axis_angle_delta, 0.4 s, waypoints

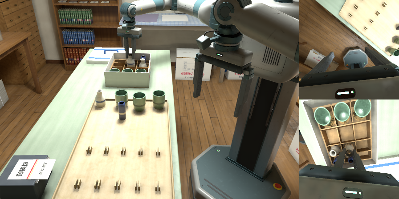R 272 -679 103, 0 0 -100, 44 -90 0, 28. L 550 67 257, 0 0 -100, 0 -100 0, 128. Base. Camera 1094 366 632, -58 -62 -53, -73 68 0

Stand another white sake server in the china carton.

right position: -0.1 0.0 0.0; gripper: 4.3
left position: 0.0 0.0 0.0; rotation: -0.92 0.39 0.01 0.1
base: 0.0 0.0 0.0
